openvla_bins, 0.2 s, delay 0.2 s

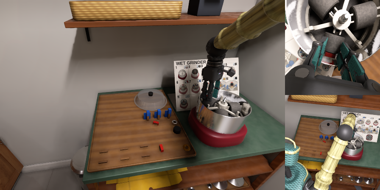R 336 -1 700, 8 88 46, -81 33 -48, 36. Base. Head 8 34. Camera 565, 0 -83 -56

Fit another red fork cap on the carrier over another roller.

128 118 120 128 128 128 82 128 128 128 128 128
